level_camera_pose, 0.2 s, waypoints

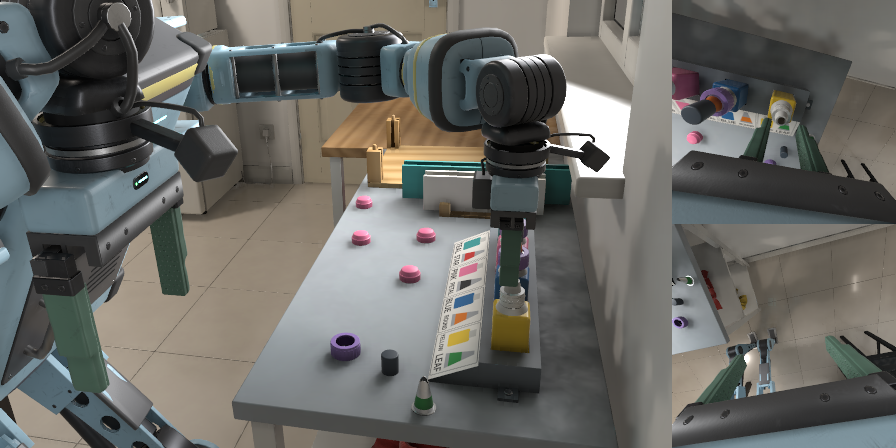R -155 245 398, 0 100 0, -23 0 -97, 110. L 184 373 687, 0 100 -1, -24 -1 -97, 35. Base. Camera 515, -2 41 91, 100 5 0
R461561349500600500477500403110 L546593422500600499476499403035 B500500500

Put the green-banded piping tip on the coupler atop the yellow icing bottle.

L537595416500600499476499403036
